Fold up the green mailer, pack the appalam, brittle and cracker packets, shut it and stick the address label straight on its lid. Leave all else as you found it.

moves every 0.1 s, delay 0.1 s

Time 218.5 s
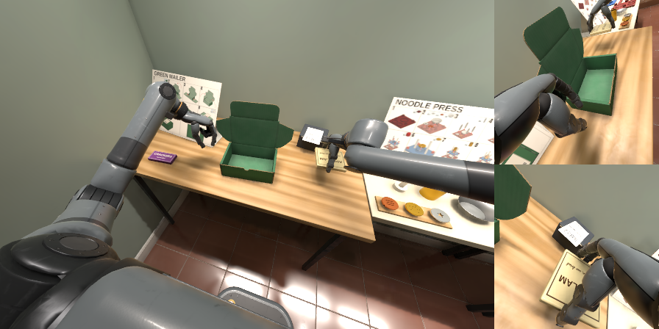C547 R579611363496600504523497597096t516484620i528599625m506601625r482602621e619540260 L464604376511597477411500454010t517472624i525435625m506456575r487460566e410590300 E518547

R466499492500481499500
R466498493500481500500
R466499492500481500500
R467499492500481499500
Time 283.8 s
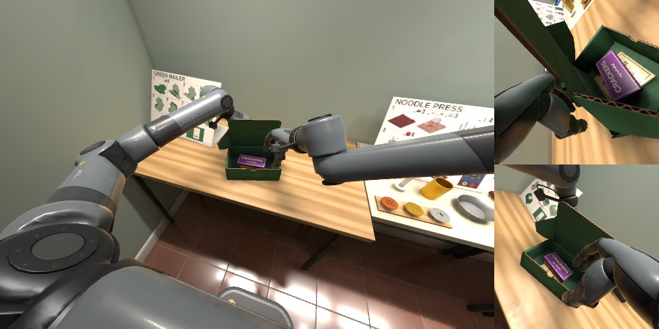C547 R529592347478597513481483597051t517512624i527580625m506580625r487540567e607514263 L495610396497597525400498497025t517474624i525433624m506433625r487459567e418570316 E518547

R547502511503496513500t500508499i500496500m500497499r500500499 L476485499495488489500
R547502516503496514500t500502500i500499500m500499500r500499500 L478488498494487489500
R545503521503496514500r500500501 L479490497493486489500
R542504526503496514500i500502500m500501501r500500501 L479491498494486489500
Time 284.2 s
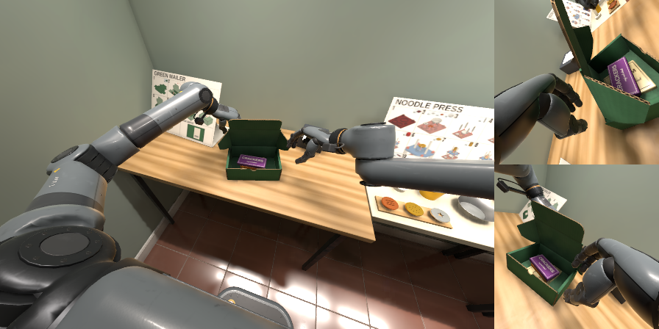C547 R546592352461591515479475595046t517515624i526578625m506578624r487540566e618523254 L486605396508598518403511479025t517474624i525433624m506433625r487459567e411569312 E518547

R534505532504496513500i500501500m500501500 L479491497494487488500
R522506538504497512500 L480492496494487488500
R506507543503498510500 L481493495494486488500
R495507543502498508500 L483494494493486488500
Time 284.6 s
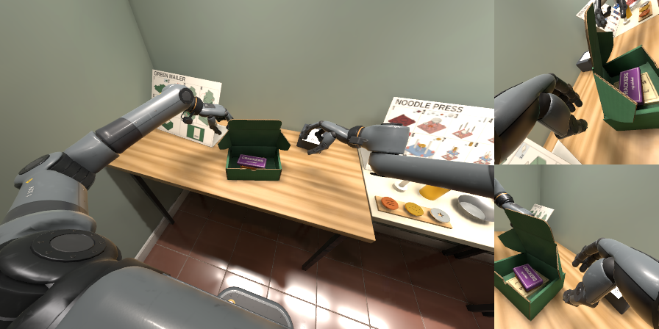C547 R558594366444581517479467592048t517514624i526579625m506579624r487540567e619533257 L478601394522597512413525458025t517474624i525433624m506433625r487459567e402569305 E518547

R491506536501499505500 L484494494493487489500
R493504525501500503500 L485495492494487489500t500504500i500496500m500496500
R496501512 L487495490494487488500t500510500i501490500m500490500
R499500503 L489495490494487488500t500511500i501489500m500489500e484491479
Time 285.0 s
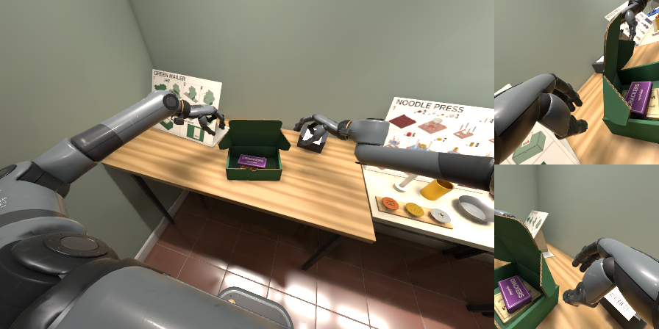C547 R556597380438577516479464591048t517514624i526579625m506579624r487540567e612540269 L472598390536593509428534439029t517476624i526430624m506430625r487459567e395567296 E518547

L490496490494487489500e485487480
L492498490494487489500
L494499490494486488500
L496500490494486488500
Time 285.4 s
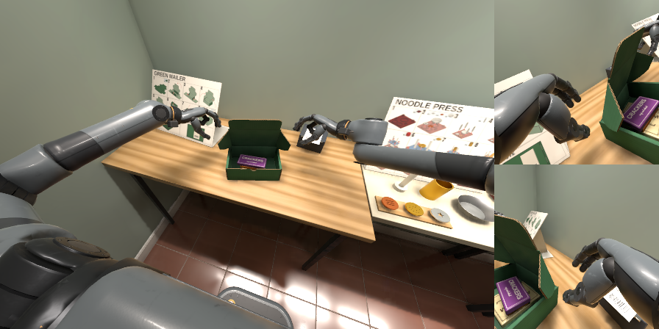C547 R555596380438577517480464591048t517514624i526579625m506579624r487540567e612540270 L468596387550586509449538423048t517485624i526421624m506421625r487459567e388563287 E518547

L498500490494487489500
L499500490494488490500
L500501492496491492500e495485492
L501501494497495494500
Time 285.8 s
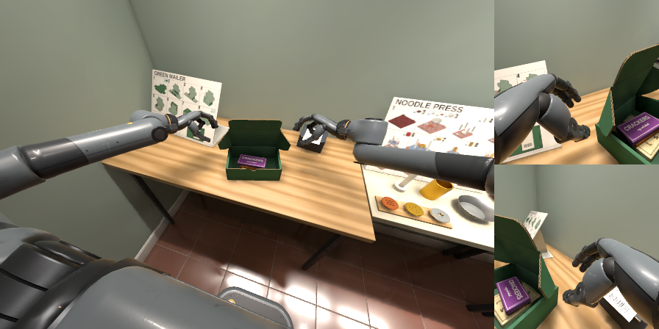C547 R555596380438577517480464591048t517514624i526579625m506579624r487540567e612540270 L467596383561579513471537412048t517485624i527421624m506421625r487459567e384553281 E518547

hold
hold
hold
hold
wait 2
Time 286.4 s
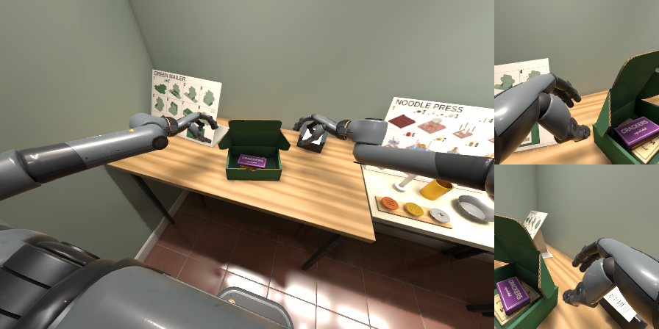C547 R555597380438577517480464591048t517514624i526579625m506579624r487540567e612540270 L467596382563576513475536410048t517485624i527421624m506421625r487459567e383553279 E518547

L500499499
hold
L500499499
hold
hold
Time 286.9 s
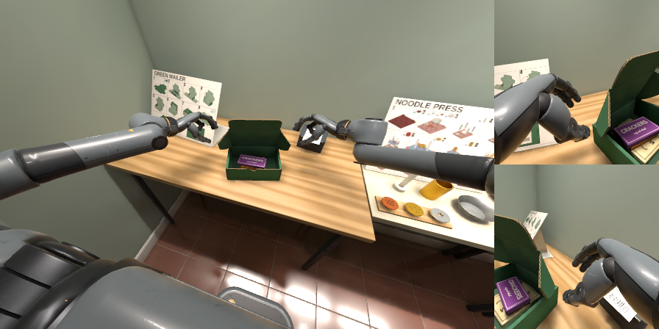C547 R555597380438577517480464591048t517514624i526579625m506579624r487540567e612540270 L467596382563576513475536410048t517485624i526421624m506421625r487459567e383552279 E518547

hold
Re499498501
Re497492502
Re494486504
Re492483505
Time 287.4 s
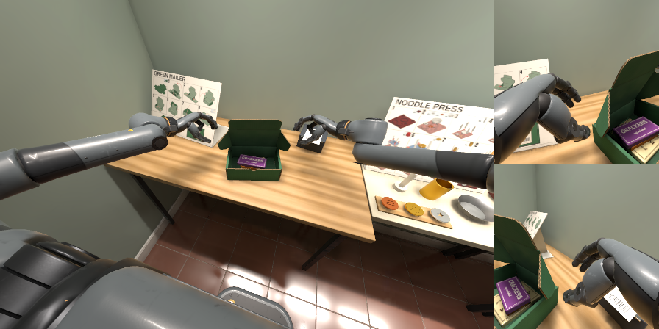C547 R555597380438577517480463591048t517514624i526579625m506579624r487540567e610537271 L467596382563576513475536410048t517485624i526421624m506421625r487459567e383552279 E518547

R499500499500500500500e491482505
R500500499e493487504
L500500500
hold
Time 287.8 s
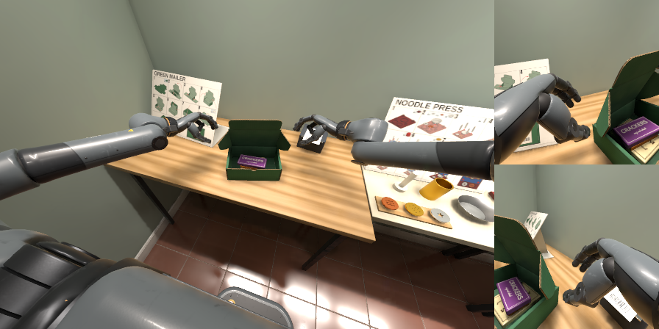C547 R555597380438576517480463591048t517514624i526579625m506579624r487540567e608532272 L467596382563576513475536410048t517485624i526421624m506421625r487459567e383552279 E518547

hold
R491500500e499500500 L514501497501500500500e501527499
R481500499501500500500e501506501 L529502494503499500500e504552499
R476501498502499500500 L533501494503499500500e510556502
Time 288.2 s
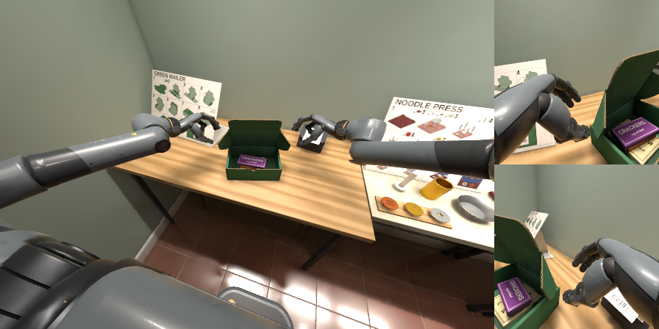C547 R553596380438576517480463591048t517514624i526579625m506579624r487540567e607532273 L471596381563576514475537411048t517485624i527421624m506421625r487459567e383556279 E518547

R475501498502500500500 L529500495e512543504
R473501498502500500500 L525499495501500500500e511531504
R474500497 L519500494e508521502
R476499496 L512504492502500499500e505516497
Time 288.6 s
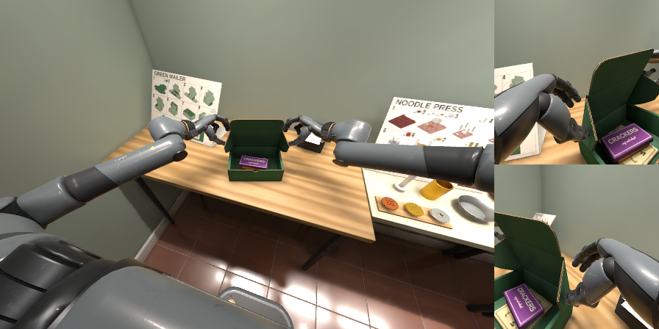C547 R542597379438576519480461590049t516514624i526579625m506579624r487540567e609538273 L483596379563576516475539411049t516486624i527421624m506421625r487459567e388575280 E518547

R480500495 L506510489504500499500e504520489
R486502493502500501500t501502499 L503514486507500499500
R492507489505500501500 L501515488508500500500
R498512487507500500500 L501515491508500500500
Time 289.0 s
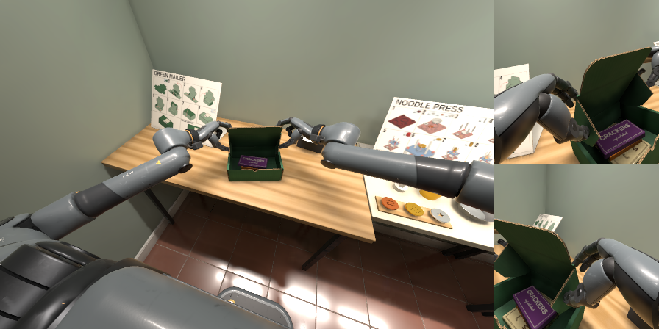C547 R534599376438575521479458588049t515514623i526579625m506579624r487540567e613554269 L485601374563574523476547415048t516486624i527421624m506421625r487459567e391587274 E518547

R501514490508500500500t503502500 L501515494508500500500t501500500
R500514493508500501500 L500515495506500500500
R500515495508501501500 L500515496503500499500t502499500
R499515496507501500500 L500512498
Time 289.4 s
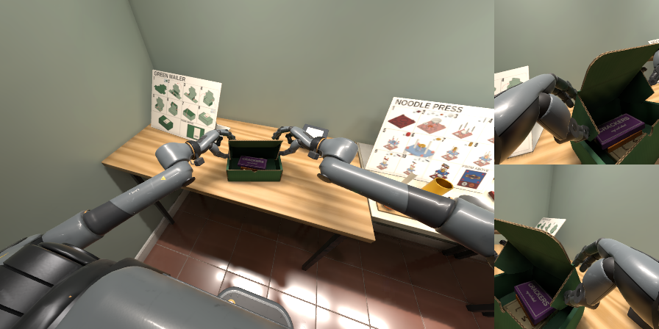C547 R534605373438573530479448583048t517514623i526579625m506579624r487540567e614573262 L485607372563572530476554420049t517486624i527421624m506421625r487459567e394594268 E518547

R500515496t502502501 L500507499500500500500
R499512497
R499507499
Rt500501500 Lt500499500
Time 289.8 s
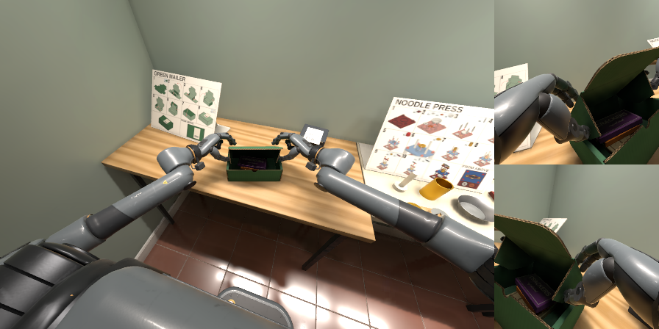C547 R534610371438572532479446581047t518516624i526579625m506579624r487540567e612579260 L485609371563572530476554420049t517486624i526421624m506421625r487459567e394595267 E518547

Rt500501500
Rt500499500
Rt500499500
R503498500t500495500i500504500m500503500 L500499500501501502500
R512492499499500498500t500489500i501509500m500509500 L500498498502506507500
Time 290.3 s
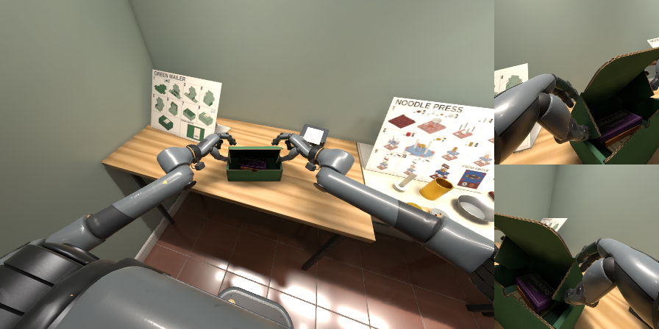C547 R534610371438572532479446581047t517516624i526579625m506579624r487540567e612579260 L485609371563572530476554420049t517486624i527421624m506421625r487459567e394595267 E518547

R519486496497499494500t500481499i501514500m500514500 L500498496502510512500
R518480489494499489500t501478498i501516500m500516500 L499497498502511514500
R514477484492499484500t500482498i501513500m500517500 L499496501503511514500
R511476481491499482500i501509499m500513500 L498496503503510514500
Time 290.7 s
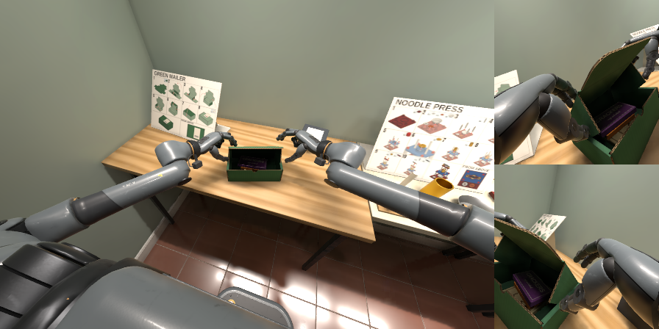C547 R541603368447580527473453584086t517493623i528597625m506596625r487540567e619558259 L485608370553581524455551427048t517485624i527421624m506421625r487459567e386574278 E518547

R509476481491499483500i501506499m500508500 L498496503503510514500
R506475480491500483500i501505499 L498496503502511514500
R500473477491500483500 L497496504502511514500
R487471474492499485500 L496495505503510514500
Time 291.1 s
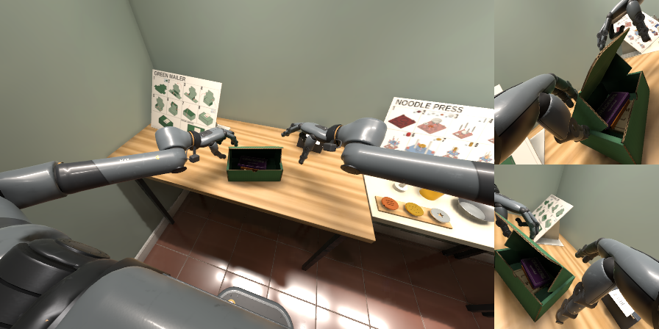C547 R545594361466592518464470588096t517487622i529605624m506607625r487540567e620537258 L484607371541589521437544436048t517485624i527420624m506421625r487459567e386556286 E518547

R474469473493499487500 L497495505503510514500t500498500i500503500m500503500
R467470474494499488500 L500496504503510514500t500496499i500502500r500500499
R462475478495499489500 L503496505503511514500t499500500i500501500m500501500r500501500
R456488487495499489500 L506497506502511514500t499500500m500501500
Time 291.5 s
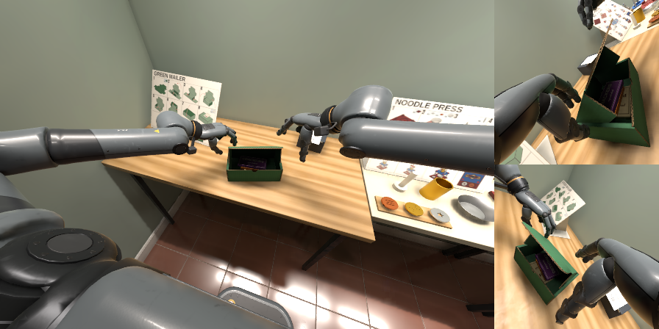C546 R535580348487599507459488590096t517487622i529605624m506607625r487540567e613521260 L483606374523595520418530451043t517483623i526422624m506423625r487460566e391543293 E518547

R454498495495499491500 L509497506502511514500t500492499i500504500m500505499r500500499
R461503499496499493500e469490528 L510498506503511515500t500497500i500503500m500504500r500499500
R472502500498500495500e477492519 L510498505503511515500t500496500i500505500m500505500
R487501499e488497509 L511497504503510514500t500498500i500504500m500504500r500500501
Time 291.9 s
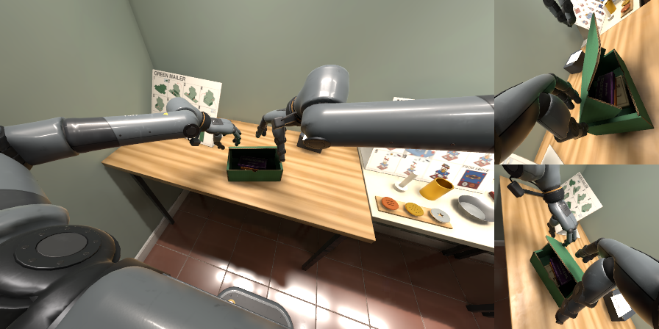C547 R518579345499600500457499590096t517487622i529605624m506607625r487540567e601516271 L486605376505598522406512467036t517479623i526425624m506427624r487460566e396547300 E518547

R497500499 L511497504503510514500t500497500i500504500m500505500
L512498504503511514500t500497500i500504500e518503519
L510499504503510512500t500497500i500504500
L505500502502505507500t500499500i500501500m500501500
